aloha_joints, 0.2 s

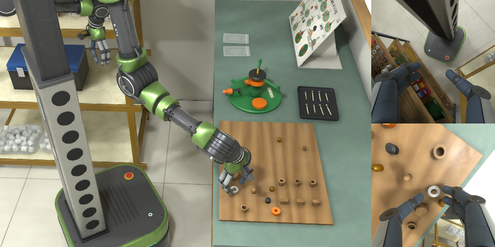R joints 68 3 80 40 -74 99, 297 -584 897, 0 0 -100, -100 -7 0, 35, tips 0 -26 145, 12 26 147, -12 25 146. L joints -6 -48 128 -15 -95 -74, 116 188 961, -9 -39 -92, -24 90 -36, 49, tips 0 34 146, 12 -32 146, -12 -33 147. Torso joints 825. Base. Camera -291 -1390 2118, 33 64 -69, 89 -46 -1
[-0.111, -0.846, 2.235, -0.256, -1.655, -1.283, 0.39, 0.000, 0.034, 0.146, 0.012, -0.032, 0.146, -0.012, -0.033, 0.147, 1.194, 0.061, 1.400, 0.693, -1.293, 1.736, 0.28, 0.000, -0.026, 0.145, 0.012, 0.026, 0.147, -0.012, 0.025, 0.146, 0.825, 0.000, 0.000, 0.000]

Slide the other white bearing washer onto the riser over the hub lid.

[-0.111, -0.846, 2.235, -0.256, -1.655, -1.283, 0.39, 0.000, 0.034, 0.146, 0.012, -0.033, 0.146, -0.012, -0.033, 0.147, 1.194, 0.070, 1.342, 0.703, -1.254, 1.702, 0.28, 0.000, -0.027, 0.146, 0.012, 0.026, 0.147, -0.012, 0.026, 0.146, 0.825, 0.000, 0.000, 0.000]
